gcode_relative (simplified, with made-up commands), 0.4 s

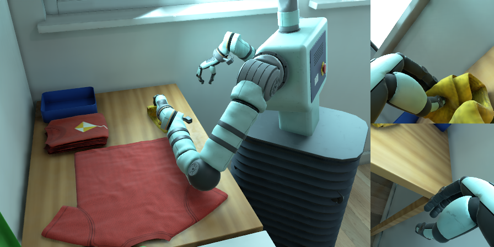R 421 -152 846, 0 0 -100, 94 35 0, 19, tips 13 24 105, 18 56 105, 4 55 105. L 497 116 829, 55 -46 -69, -54 44 -72, 5, tips 12 -30 103, 18 -48 105, 3 -48 105. Base. Camera -192 1156 1536, 41 -74 -53, -88 -48 0

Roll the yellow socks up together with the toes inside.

T1 G91 G1 X0.0 Y0.0 Z0.0 A0.0 B0.0 C0.0 S19.2
T2 G91 G1 X-2.0 Y1.0 Z-2.5 A-0.4 B-0.8 C0.7 S0.0
